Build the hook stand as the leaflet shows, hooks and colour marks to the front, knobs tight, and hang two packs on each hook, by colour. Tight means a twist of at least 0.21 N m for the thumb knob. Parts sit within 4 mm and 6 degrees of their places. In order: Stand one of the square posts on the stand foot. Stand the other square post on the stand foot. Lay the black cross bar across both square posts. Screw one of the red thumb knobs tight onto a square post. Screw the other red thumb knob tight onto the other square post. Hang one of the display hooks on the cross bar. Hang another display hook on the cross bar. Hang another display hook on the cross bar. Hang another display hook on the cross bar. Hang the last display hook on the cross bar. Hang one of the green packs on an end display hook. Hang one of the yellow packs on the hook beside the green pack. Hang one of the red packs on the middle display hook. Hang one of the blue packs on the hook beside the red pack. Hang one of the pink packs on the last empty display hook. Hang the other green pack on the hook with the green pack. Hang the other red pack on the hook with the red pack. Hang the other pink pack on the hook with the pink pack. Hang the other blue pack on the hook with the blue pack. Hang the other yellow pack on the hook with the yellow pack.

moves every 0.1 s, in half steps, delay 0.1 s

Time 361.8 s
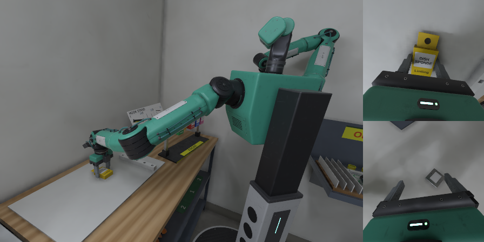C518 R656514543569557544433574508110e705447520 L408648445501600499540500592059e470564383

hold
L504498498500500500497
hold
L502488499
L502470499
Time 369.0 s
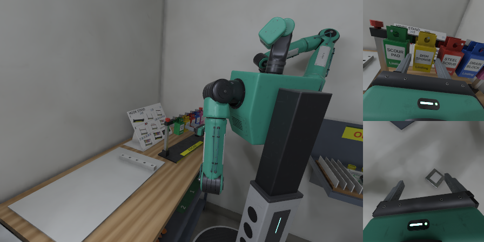C518 R657514543569557544433574508110e705447520 L525598528417499555555500583065e549621410

L565482452511500517500e499490469
L566474450517500525512e487492475
L568474449518500526500e489494479
L560476455517500523500
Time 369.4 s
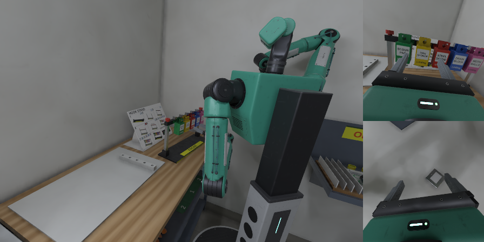C518 R657514543569557544433574508110e705447520 L538594519418483554555500583080e549619405

L544482468512500519500
L526488480508500511500
hold
hold
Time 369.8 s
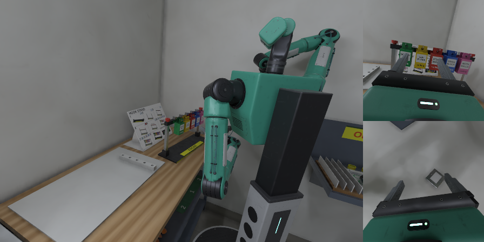C518 R657514543569557544433574508110e705447520 L547591514421470553555500583080e548618403

hold
hold
hold
hold
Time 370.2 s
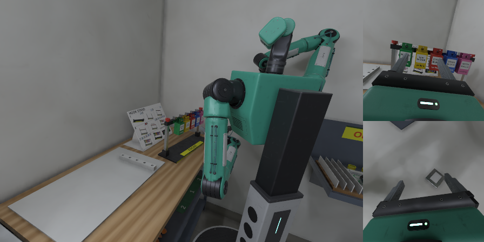C518 R657514543569557544433574508110e705447520 L547591514421470553555500583080e548618403

hold
hold
hold
hold
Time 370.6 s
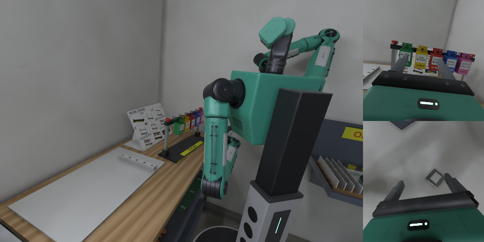C518 R657514543569557544433574508110e705447520 L547591514421470553555500583080e548618403

done
